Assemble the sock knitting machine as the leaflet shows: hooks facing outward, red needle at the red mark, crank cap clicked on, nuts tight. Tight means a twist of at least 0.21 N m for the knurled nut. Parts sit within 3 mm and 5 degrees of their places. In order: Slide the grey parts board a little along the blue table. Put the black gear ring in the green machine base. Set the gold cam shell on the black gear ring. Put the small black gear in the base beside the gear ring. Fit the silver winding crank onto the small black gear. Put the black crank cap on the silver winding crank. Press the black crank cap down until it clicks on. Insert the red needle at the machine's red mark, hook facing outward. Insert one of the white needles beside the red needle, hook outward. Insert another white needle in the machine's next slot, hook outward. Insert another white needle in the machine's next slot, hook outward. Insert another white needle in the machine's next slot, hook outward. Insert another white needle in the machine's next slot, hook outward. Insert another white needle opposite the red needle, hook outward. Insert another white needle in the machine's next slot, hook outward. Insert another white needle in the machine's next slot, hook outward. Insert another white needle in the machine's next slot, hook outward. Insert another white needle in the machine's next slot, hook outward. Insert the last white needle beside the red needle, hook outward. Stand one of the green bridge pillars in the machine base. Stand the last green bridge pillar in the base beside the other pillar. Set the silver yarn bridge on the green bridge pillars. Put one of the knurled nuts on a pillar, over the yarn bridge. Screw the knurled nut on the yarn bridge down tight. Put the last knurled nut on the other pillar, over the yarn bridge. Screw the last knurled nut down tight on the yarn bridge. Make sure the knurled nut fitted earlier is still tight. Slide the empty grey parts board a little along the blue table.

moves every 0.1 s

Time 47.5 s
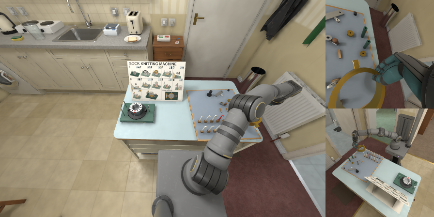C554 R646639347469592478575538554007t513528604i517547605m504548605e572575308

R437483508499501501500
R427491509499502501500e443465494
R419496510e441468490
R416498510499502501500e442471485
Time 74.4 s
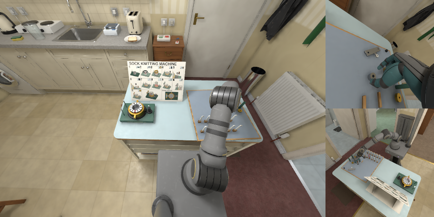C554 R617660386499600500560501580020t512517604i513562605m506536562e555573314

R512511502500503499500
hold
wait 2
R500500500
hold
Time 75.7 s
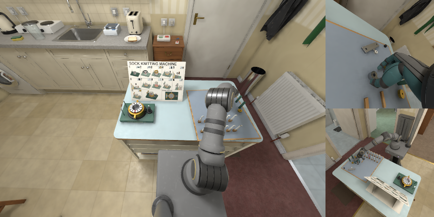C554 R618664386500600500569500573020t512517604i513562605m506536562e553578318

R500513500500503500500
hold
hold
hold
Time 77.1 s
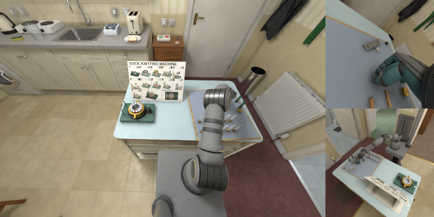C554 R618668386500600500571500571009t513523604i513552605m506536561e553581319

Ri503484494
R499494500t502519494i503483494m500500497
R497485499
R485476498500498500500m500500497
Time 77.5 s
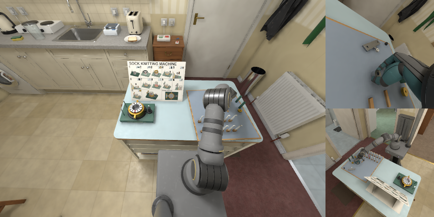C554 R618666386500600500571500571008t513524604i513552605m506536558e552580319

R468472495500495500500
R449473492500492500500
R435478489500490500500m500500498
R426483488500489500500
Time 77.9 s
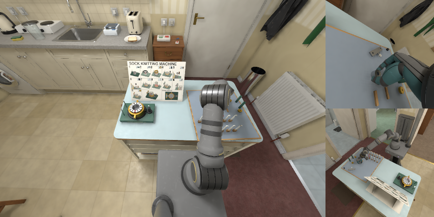C554 R604658384500600500566500576008t513524604i513552605m506536555e545569313

R422486487499488500500
R420488487499488500500t502518494m500501499
R420488487499488501500
R420488487499487501500
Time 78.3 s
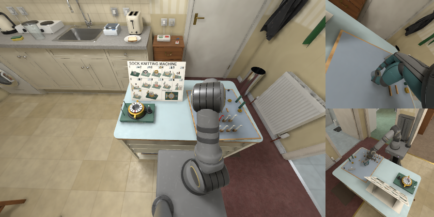C554 R579653380501600500555499584008t513524604i513552605m506537554e533560303

R420488487499487501500e460486468
R420488487499487500500
R420488487500488500500
R420487487500488500500
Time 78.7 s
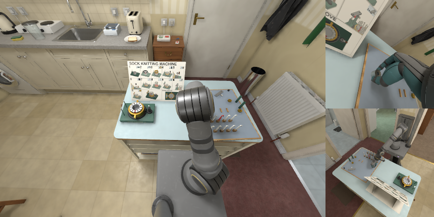C554 R553650376500600500542500591008t513524604i513553605m506537553e520556293

R421487487500488501500
R421488487499488501500
R421488487499488500500
R420488487500488500500
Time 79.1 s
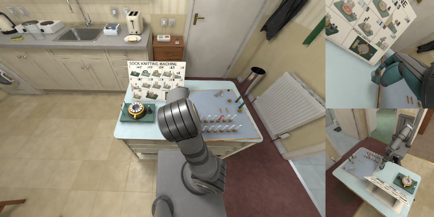C554 R527646372500600500530500595008t513524604i513553605m506537553e509556282

R420487487500487500500
R421487487500487500500
R422487487499488500500e476512473
R423488488500488501500e477514477
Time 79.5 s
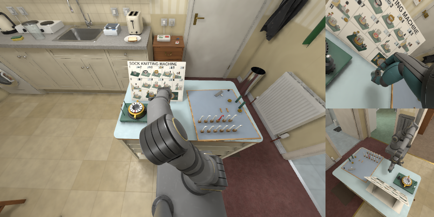C554 R501642368501600500516500599008t513524604i513553605m506537553e500559272

R426490488500489501500e480514481
R439496490500490501500e485513488
R456504493499493500500e489511495
R475508496e492508499
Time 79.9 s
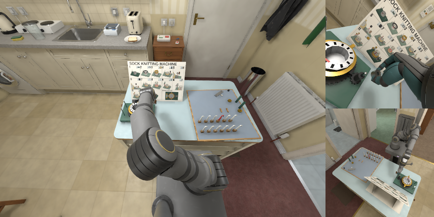C554 R480640364500600500505500600008t513524604i513553605m506537553e495563267

R489507499500498500500e496504501
Re499501500
hold
R501500500500500501500
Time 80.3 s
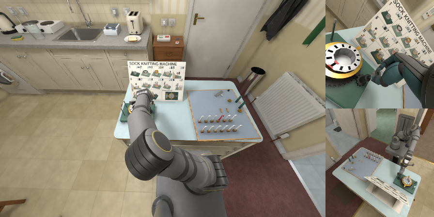C554 R477642364501600500503500600008t513524604i513553605m506537553e493564267

hold
hold
R500500501501500496500
R500501501502500493500
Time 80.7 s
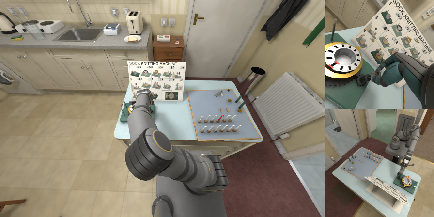C554 R477642364501600500503500600008t513524604i513553605m506537553e493565267

R500502500502500493500
R500504500
R501504500
R501504501500500499500
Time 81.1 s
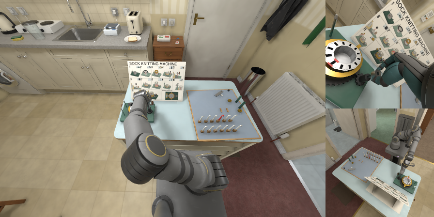C554 R476643364507600502503498600008t513524604i513553605m506537553e490568265

R501504501
R501504501
R501504500
R501505500
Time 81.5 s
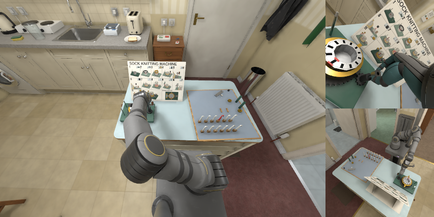C554 R477644364508600501503498600008t513524604i513553605m506537553e490568266

hold
hold
hold
hold
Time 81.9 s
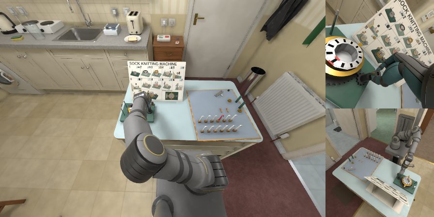C554 R477645364508600501503498600008t513524604i513553605m506537553e490569266

R501505500
R501511500
R501514500
R501513500
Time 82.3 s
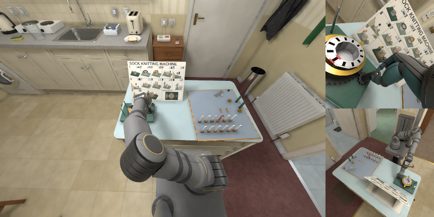C554 R477648364508600501503498600008t513524604i513553605m506537553e489570267

R501508501
hold
hold
R501500500
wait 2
Rt501509498i501491497
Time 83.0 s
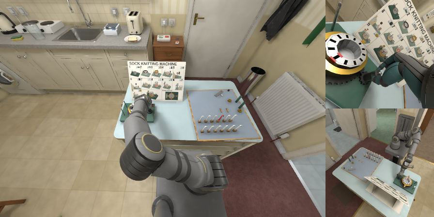C554 R476650364507600502503498600009t512524604i513554605m506537553e489570267

Rt500499500i500499500
Ri500501500
Rt500499500i500501500
Rt500498500i500502500
Rt500497500i500502500
Rt500495500i500506500m500499503
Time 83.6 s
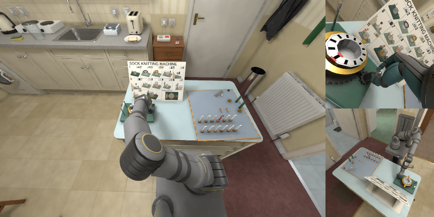C554 R477650364508600501503498600014t512521604i513557606m506537554e489570267

Rt500497500i500505500m500500505
Ri500503500m499500505
Rm499500505
Rm500500504
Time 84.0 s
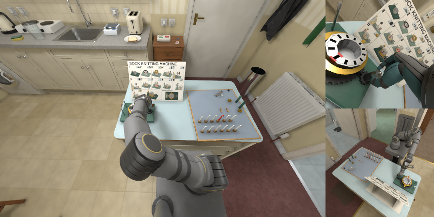C554 R477650364508600501503498600018t512518604i513561606m505537560e489570267

Rm500500502
R501494501m500500502
R501484501
R507471505
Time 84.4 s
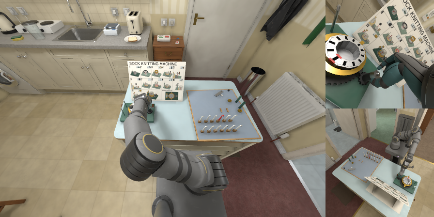C554 R477648364507600501503498600018t512518604i513561606m505536562e489570267

R516461512500501501500
R531458523500502501500
R547462535500503501500
R559471544499504501500e522486535
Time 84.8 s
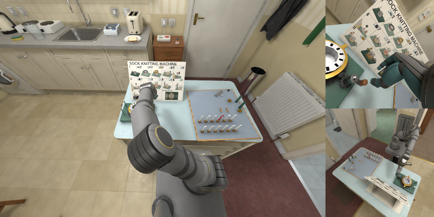C554 R487635372507600501506498600018t512518604i513561606m505536562e494564270

R566479549499505502500e523490542
R567484550500505502500e523495545
R565487548500505502500
R557489542
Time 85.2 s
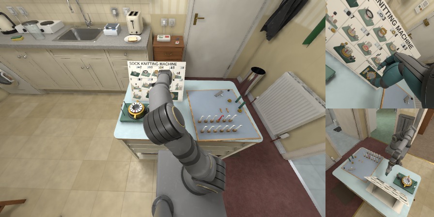C554 R508630387505600500511500599018t512518604i513561606m505536562e502562284

R545492532501503501500
R529495521501502501500
R516497511
hold
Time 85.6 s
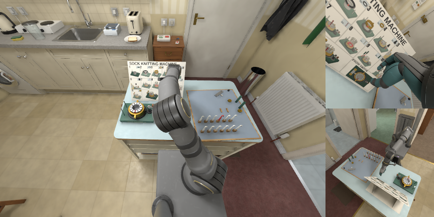C554 R517628394504600500513499599018t512518604i513561606m505536562e507562292

hold
hold
hold
B500495500
B500485500
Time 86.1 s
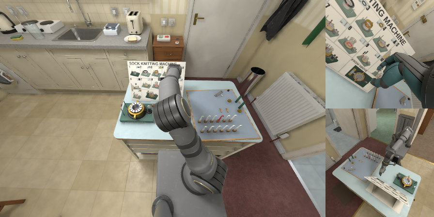C554 R518628394504600501513499599018t512518604i513561606m505536562e507562292

B500474500
B501464500
B501454500
B500446499
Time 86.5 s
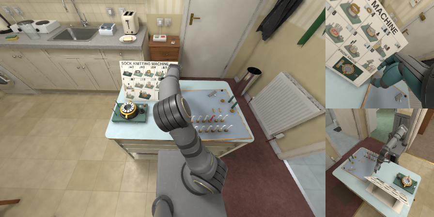C554 R518628394504600501513499599018t512518604i513561606m505536562e505562292

B500439499
B501435500
B501432500
B500430499
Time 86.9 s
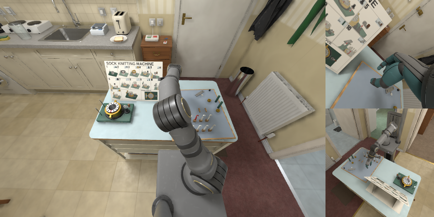C554 R517628394504600501513499599018t512518604i513561606m505536562e504562292

B500430499
B501432500
B501437500
B500443500
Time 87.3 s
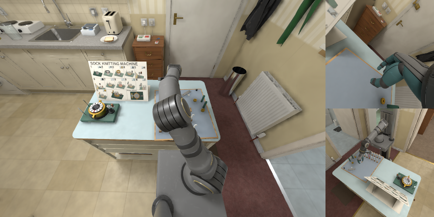C554 R517628394504600501513499599018t512518604i513561606m505536562e504562292

B500450499
B500458499
B500468500
R499500500 B500479500
